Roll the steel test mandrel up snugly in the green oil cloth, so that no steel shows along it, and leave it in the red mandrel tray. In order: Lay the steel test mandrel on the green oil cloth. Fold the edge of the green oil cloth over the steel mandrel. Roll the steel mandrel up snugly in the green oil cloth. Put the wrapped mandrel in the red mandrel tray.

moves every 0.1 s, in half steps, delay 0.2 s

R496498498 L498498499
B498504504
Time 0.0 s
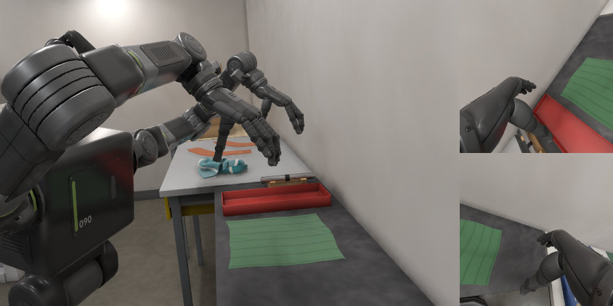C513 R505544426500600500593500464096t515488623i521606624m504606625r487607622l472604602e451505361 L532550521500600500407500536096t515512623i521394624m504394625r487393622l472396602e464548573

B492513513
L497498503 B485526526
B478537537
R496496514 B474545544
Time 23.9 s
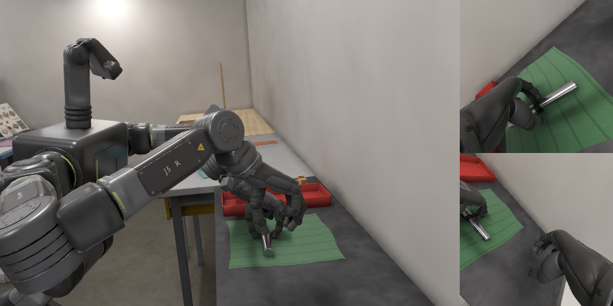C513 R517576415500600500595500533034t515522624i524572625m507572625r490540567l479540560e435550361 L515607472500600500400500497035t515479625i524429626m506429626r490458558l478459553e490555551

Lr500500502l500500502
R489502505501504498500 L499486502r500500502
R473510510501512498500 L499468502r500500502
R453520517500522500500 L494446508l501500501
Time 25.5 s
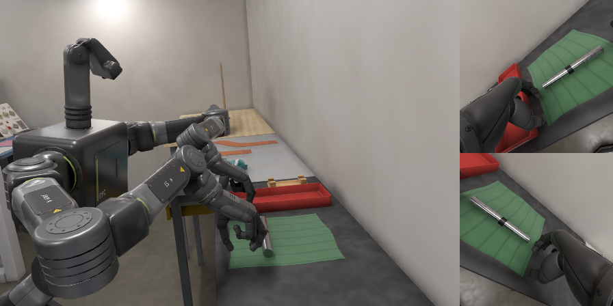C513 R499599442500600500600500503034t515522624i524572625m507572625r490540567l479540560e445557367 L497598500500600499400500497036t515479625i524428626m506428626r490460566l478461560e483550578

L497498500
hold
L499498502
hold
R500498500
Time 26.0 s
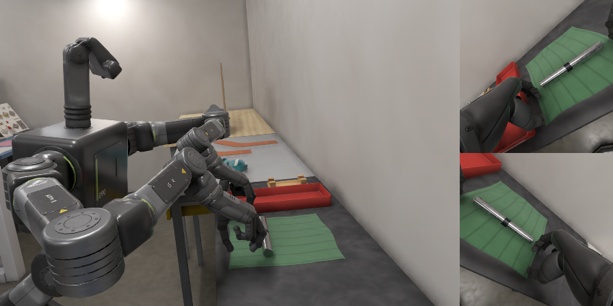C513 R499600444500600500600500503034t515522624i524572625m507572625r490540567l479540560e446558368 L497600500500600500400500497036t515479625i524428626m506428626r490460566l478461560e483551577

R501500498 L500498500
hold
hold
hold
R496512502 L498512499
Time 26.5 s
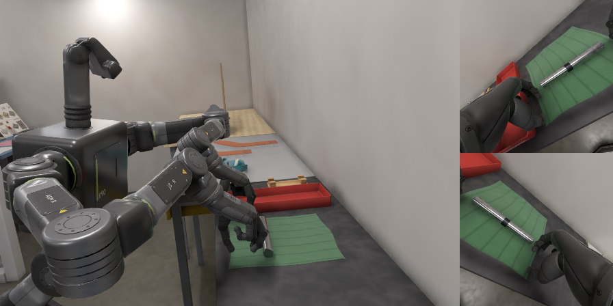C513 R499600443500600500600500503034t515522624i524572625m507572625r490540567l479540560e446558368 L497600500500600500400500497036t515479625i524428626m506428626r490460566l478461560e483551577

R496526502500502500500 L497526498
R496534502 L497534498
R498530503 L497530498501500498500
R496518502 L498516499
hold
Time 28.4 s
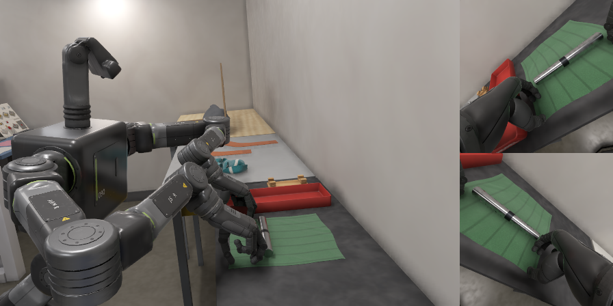C513 R499608444500600500600500502035t515522624i524572625m507572625r490540567l479540560e445562369 L497608499500600500400500497036t514479624i524428625m506428625r490460566l478461560e483556576

hold
Rt500502500i500498500m500498500 Lt501497500i500501501m500502501
Rt500504500i500496500m500496500 L499504502t501495500i500503501m500504501
Ri500496500 L499502502i500504500m500504500
Rt500504500i500495500m500496500 Lt500495500i500506500m500505500
Rt500504500i500495500m500496500 Lt500496500i500506500m500505500
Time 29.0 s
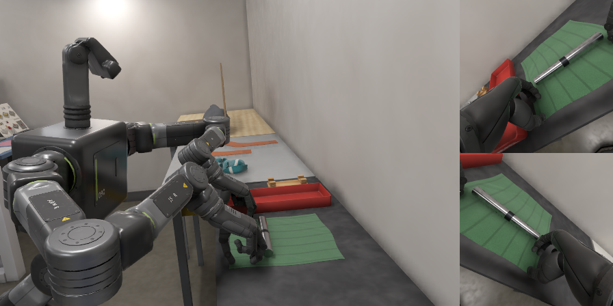C513 R499608444500600500600500502031t515523624i524570625m507569625r490540567l479540560e445562369 L497608499500600500400500497031t515476624i524430626m506430625r490460566l478461560e483556576

Rt500504500i500495500m500496500 Lt500495500i500506500m500505500
Rt500504500i500495500m500496500 Lt500495500i500507500m500505500
Rt500504500i500494500m500496500 Lt500496500i500507500m500505500
R496502499t500504500i500494500m500496500 Lt500496500i500507499m500505500
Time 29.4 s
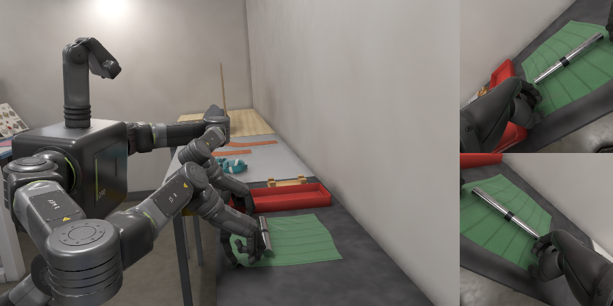C513 R499608444500600500600500502023t515527624i524565626m507565625r490540567l479540560e446562369 L498608499501600500400501497020t515471624i524436626m506436625r490460566l478461560e483556576

R496504499t500504500i500493499m500496500 L494504501t500495500i499508499m500505500
Rt500504500i500493499m500496500 Lt500495500i499508499m500505500
Rt500504500i499493499m500495500 Lt500495500m500505500
Rt500504500i499494500m500495500 Lt500495500i500507500m500505500
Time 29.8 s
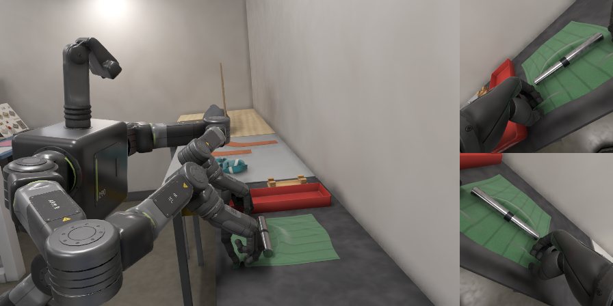C513 R499608444501600500600499502013t515532624i524559626m506560625r490540567l479540560e445562369 L497607499501600500400501497009t515466625i524442626m506443625r490460566l478461560e483556576

R497504500t500504500i499494500m500495500 Lt500495500i500506500m500505500
Rt500504500i500494499m500495500 L499504502t500494500i500507499m500505500
Rt500504500i500493499m500495500 Lt500492499m500506499
Rt500505500i500494498m500495500 Lt500494498i498505498m500502499
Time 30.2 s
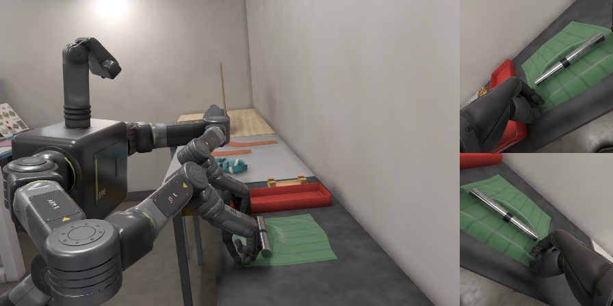C513 R499608444501600500600499502002t515536624i524554626m507554625r490540567l479540560e445562369 L497607499501600500400501497000t515463625i525447626m506448626r490460566l478461560e483556576

Rt500505500i499495499m500495500 L498504503t501488496i497508497m500504497r500500499l501499499
Rt500504499i499497499m500498499 Lt502482494i496511496m499507496r500500497l501499497
Rt501508498i498496499m499495498r500500499l500500499 L499502502t502481493i496512496m499508496
Rt501514495i497493497m499493496r500500497l500500497 Lr500500497l501500497
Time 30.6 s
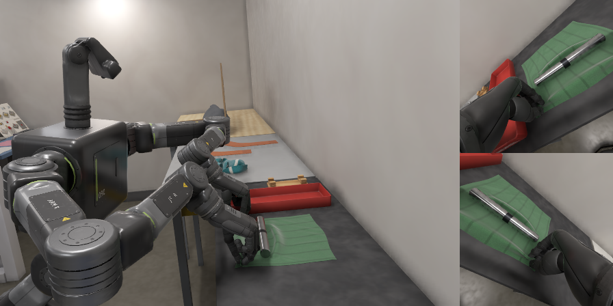C513 R499607444501600500600499502000t515538625i525550626m507550626r490540567l479540560e445562369 L497607499500600500400500497000t515462625i525448626m507449626r490460566l479461559e483556576

R497504500t501518494i497491497m499491496l501500497 Lr500500497
Rr500500497 Ll500500498
Rr500500497l501501498 L496504502r500500497l500500498
Rl500500498 Ll500500498
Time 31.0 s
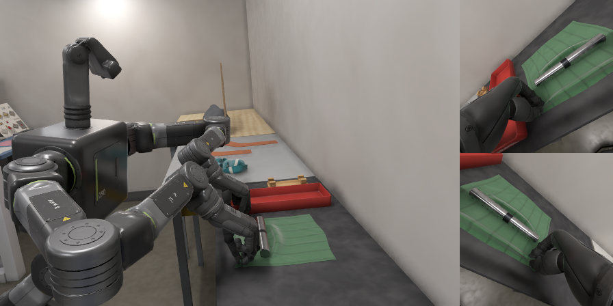C513 R499607444500600500600500502000t515538625i525549625m508550626r490540564l479540557e446562369 L497607499500600500400500497000t515461625i525451625m506449626r490460562l479460555e483556576

Ri496491496m497490495r500500497l500500498 Lr500499497l500499498
Rt501518493r500500497l500500498 Lr500499497l500499498
Rl500501498
Rr500501497l500501498 Lr500499498l500499499
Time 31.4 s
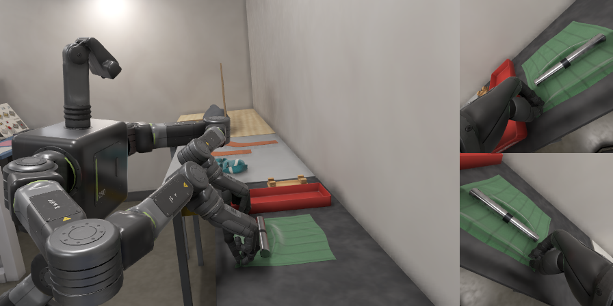C513 R499607444500600500600500502000t515538625i524549625m506550626r490540560l479540555e446562369 L497607499501600500400501497000t515461625i525451625m506449626r490459559l478460553e483556576

Rl500501498 Ll500499499
R500494497l500501498 L500494503r500499499
R504478495r500501499 L506478502r500498499
R512464497500498500500 L513464502499500502500
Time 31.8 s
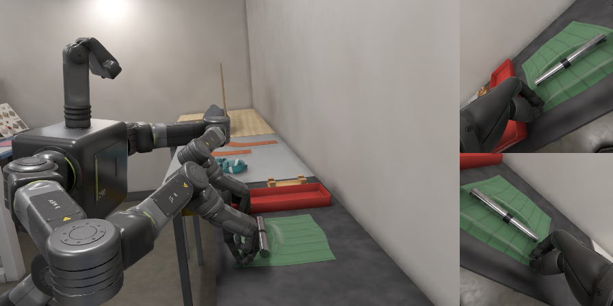C513 R499607444500600500600500503000t514538625i524549625m504549626r490541557l478541552e446562369 L497607499500600500400500497000t515461625i525451625m506449626r490458556l478458551e483556576

R521460498t502518494r500501499 L520460503
R529464501r499501499 L529464504
R536468502 L538468503
R539476501 L540474502
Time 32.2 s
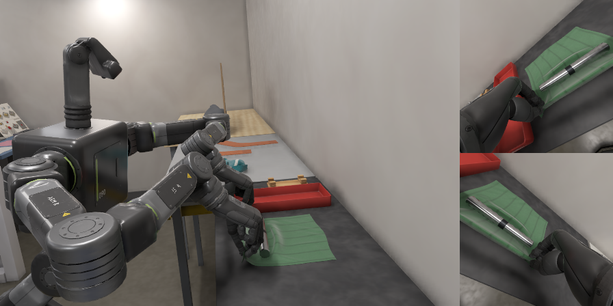C513 R502601444500600500600500503000t515539625i524549625m504549626r490542556l478542551e446560369 L501601499499600500400499497000t515461625i525451625m506449626r490457556l478458551e483554577

R537482500 L538484503
R527490500 L528490503
R513494499 L513494502
hold
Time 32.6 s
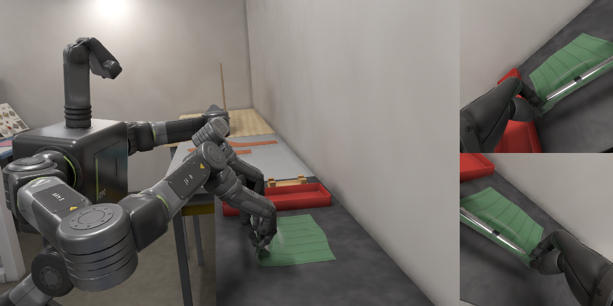C513 R510597444500600500600500503000t515539625i524549625m504549626r489542556l478542551e450558372 L509597499499600500400499497000t515461625i525451625m506449626r490457556l478458551e483551578

hold
hold
hold
hold
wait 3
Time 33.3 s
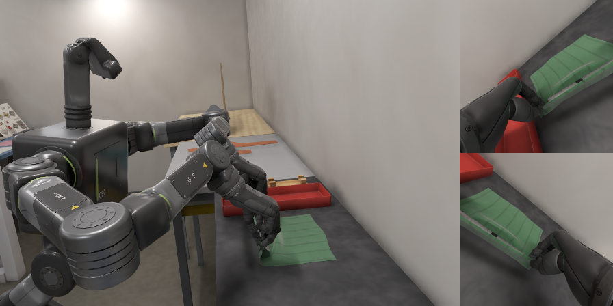C513 R511597444500600500600500503000t515539625i524549625m504549626r489542556l478542551e450557372 L510597499499600500400499497000t515461625i525451625m506449626r490457556l478458551e483551578

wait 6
R513500499 L513500502
R527504500 L528504503e500496500
R536510502 L538510503
R534514500e514502515 L536512502
R532518501e512502514 L530520502
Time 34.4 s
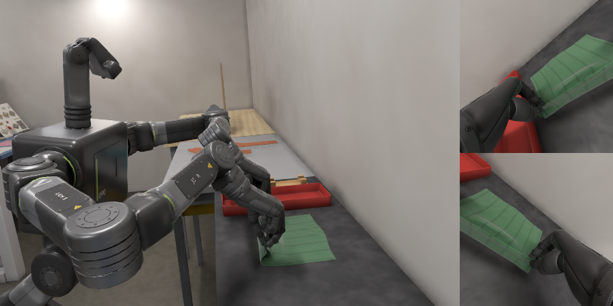C513 R515598444500600500600500503000t515539625i524549625m504549626r489542556l478542551e451558373 L513598499499600500400499497000t515461625i525451625m506449626r490457556l478458551e483551578

R526524499 L525524503
R513530499 L513528502
R498530499 L500528500
R488524499 L487524501
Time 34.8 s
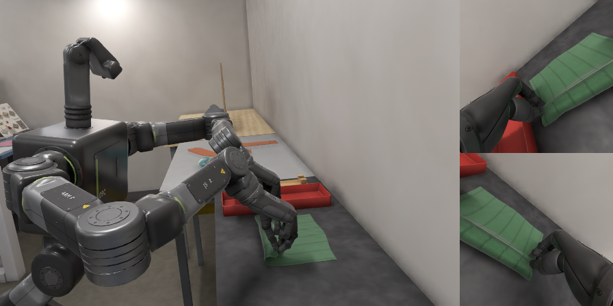C513 R521602444500600500600500503000t515539625i524549625m504549626r489542556l478542551e454559376 L519602499499600500400499497000t515461625i525451625m506449626r490457556l478458551e483552578

R484518498 L484518501
R488510499 L489512502
R494504498
L496504502
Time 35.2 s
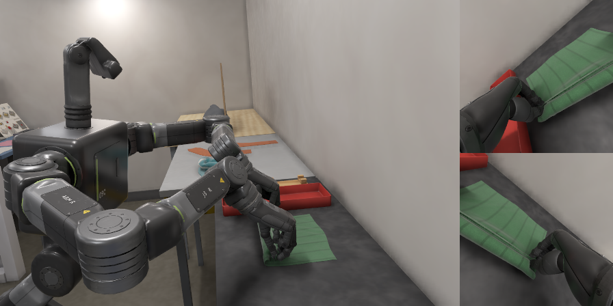C513 R519606444500600500600500503000t515539625i524550625m504549626r489542556l478542551e453561375 L518606499500600500400500497000t515461625i525451625m506450626r490457556l478458551e483555578

hold
hold
Rt501516494i498492497m501493496 Lt501484494i497507497m500506496r500501501
R498500499t501506497i500500499m502501498r500500502l501499503 L498502503t501493497i499496501m500499498r500502503l501502502
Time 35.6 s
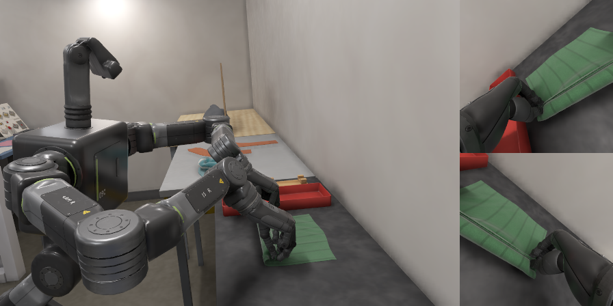C513 R519606444500600501600500503000t515539625i524550625m504549626r489542556l478542551e453562375 L518606499500600499400500497000t515461625i525451625m506450626r490457556l478458551e483555578

Rt500495499i500512501m502510499r501498505l501498507 L500502503t500504499i500489501m500490499r500501505l500501504
R501498498t499491500i500513501m500513500r501498509l501498505 L502500501t500508499i500486500m500488500r500502506l500502505
R503498500t499489500i499512499m500512500 L503498500t500510500i500486499m500489500r500501504
R504494501t500494500i499505499m500506500l500500502 L503494500t500506500i500493499m500495500l500500502
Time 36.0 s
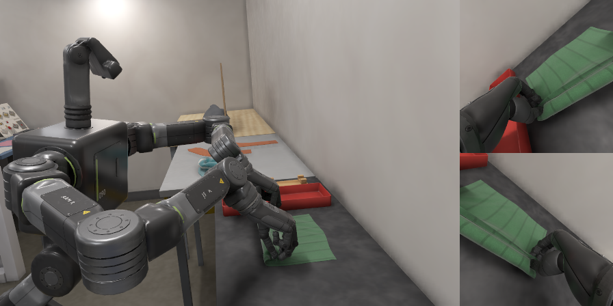C513 R519607444500600500600500503003t515538624i524556626m507555625r490541560l479540556e453562375 L518607500499600500400499497002t515462624i524445627m506444624r490458560l478460554e483556578

R503494500i500501499m500501500 L503492502i500498500m500499500r500500502l501500502
R504492495l500500502 L502492507i500502500
R503488490t500501500 L502488511r500500502l501500502
R502482487 L499484514i500501500r500500502l500500502
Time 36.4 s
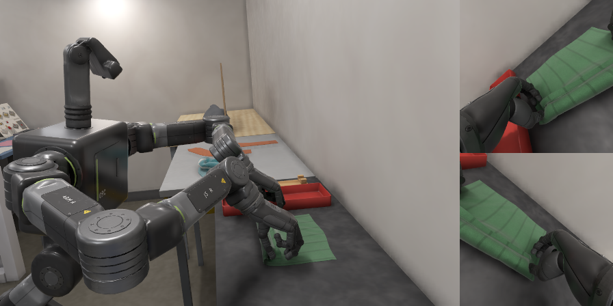C513 R520606444500600500600500503019t515530624i524564625m506564625r491540565l479540558e453562375 L519606500499600500400499497019t515470624i524436625m507436625r490459563l478461557e483555578

R501474486 L499474514
R498468486 L498468516
R494458488 L498464513
R489452495498500499500 L496466509
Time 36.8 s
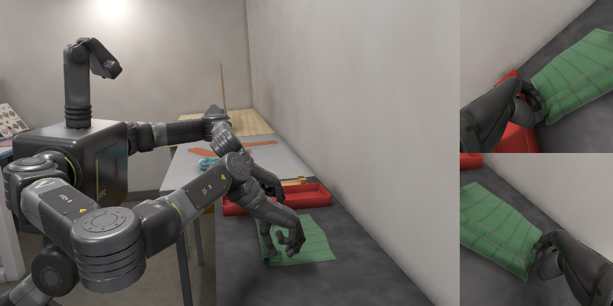C513 R521602441500600500600500503018t515531624i524563625m506563625r491540565l479539559e452560374 L519602502499600500400499497018t515470624i524437625m507437625r490459566l479461559e482554580

R477444511499500492500 L495460511500502500500e495476511
R460444531501500486500e500476497 L493450517500504500500e490470517
R447456556500500476500e508484506 L489444532500508500500
R439474577501500468500 L487444545500514500500
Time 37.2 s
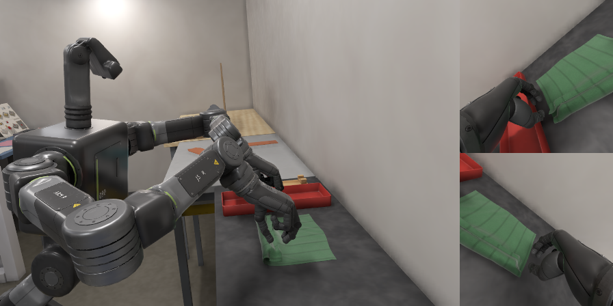C513 R518593441503600500600497503018t515531624i524563625m506563625r491540565l479539559e451556373 L519595505500600500400500498018t515470624i524437625m507437625r490459566l478461560e481550582

R435488589500500466500 L486452559500518500500
R435492589502500467500 L486456564500522500500
R436494587502500467500 L486460564500522500500
R436500584502500467500 L486462559500522500500
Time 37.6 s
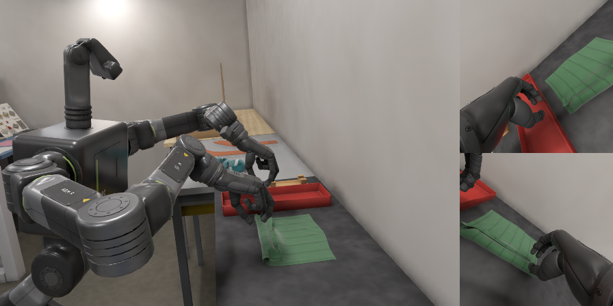C513 R507588456525597500597475503018t515531624i524563625m506563625r491540565l479539559e455556376 L517585514500600500400500508018t515470624i524437625m507437625r490459566l478461560e475546592

R448518568500500473500e546524576 L489466552500518500500
R463538547500500480500e529530558 L489474542500516500500
R481546523e512530531 L492478529500512500500
R492540507 L493486520500508500500
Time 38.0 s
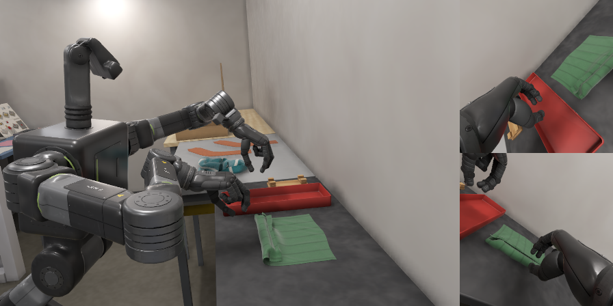C513 R497589472545589501589455503018t515531624i524563625m506563625r491540565l479539559e465560391 L515578526500600500402500522018t515470624i524437625m507437625r490459566l478461560e464545603

R500520497 L496490509500504500500
R500506497
hold
hold
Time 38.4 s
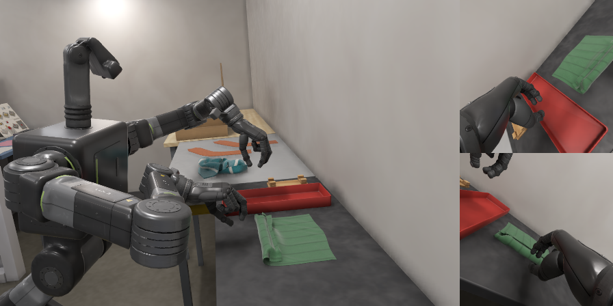C513 R496596474547588501588453503018t515531624i524563625m506563625r491540565l479539559e466565395 L514576530500600500404500527018t515470624i524437625m507437625r490459566l478461560e459545607

hold
L498498499
hold
R498498496 L498498496
hold
R497498498
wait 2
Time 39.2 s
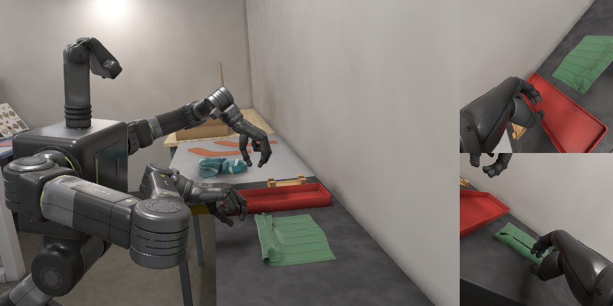C513 R496596474547588501588453503018t515531624i524563625m506563625r491540565l479539559e466565394 L514576530500600500404500527018t515470624i524437625m507437625r490459566l478461560e459545607

hold
Rt504501501i500504501m500501500
Rt527512498i502524502m500512504r499499507l500500501
Rt545531485i503553492m500543504r498506532l500499514
Rt545548469i502564479m499571490r494546553l493521540
Rt521555458i500550474m498567479r489598528l481564537
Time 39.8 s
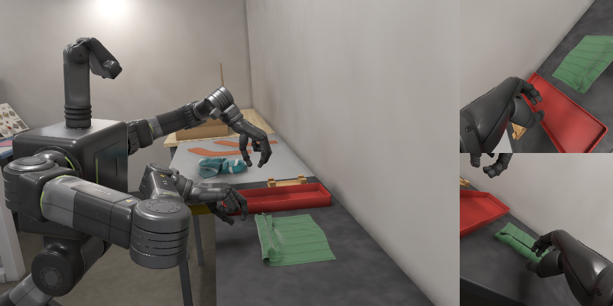C513 R496596474547588501588453503024t532536624i525579627m506571628r490539570l479539560e466565395 L514576530500600500404500527018t515470624i524437625m507437625r490459566l478461560e459545607

Rt494546463i500527480m498540479r492595498l481580510
Rt488524480i500511489m499516488r500557478l487557489
Rt490510493i500506494m500508492l497525484
Rt495503499i500503497m500506493r502505495l500508492
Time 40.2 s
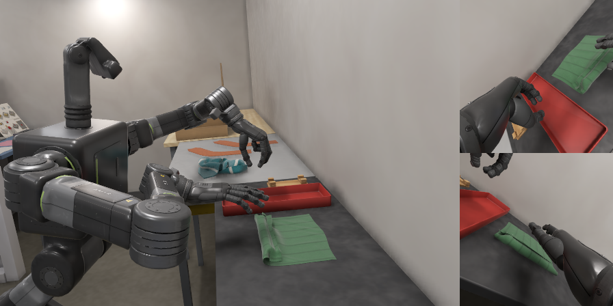C513 R496596474547588501588453503029t563598578i527639601m505645610r480636606l460609597e466565395 L514576530500600500404500527018t515470624i524437625m507437625r490459566l478461560e459545607

Rt515493499i499498502m500501498r502498502l501503497
Rt514494498i499497503m500498502r501498502l501502498
Rt513494498m500495505
Rt512493497i500498502r500498502
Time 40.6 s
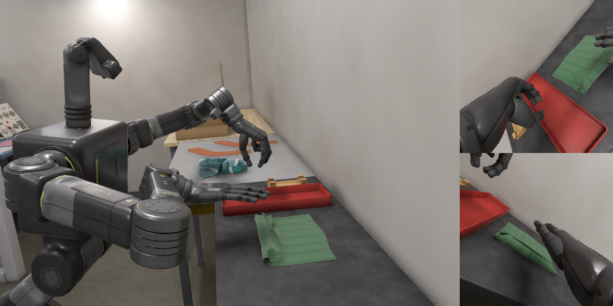C513 R496596474547588501588453503032t565600575i526642599m505651604r483643601l460622586e466565395 L514576530500600500404500527018t515470624i524437625m507437625r490459566l478461560e459545607

Rt512492498i500498502l500501498
Rt512492498i500498502m500498501r500498502
Rt510492497i500498502l500500499
Rt511491497i500498502r500499501l500499501
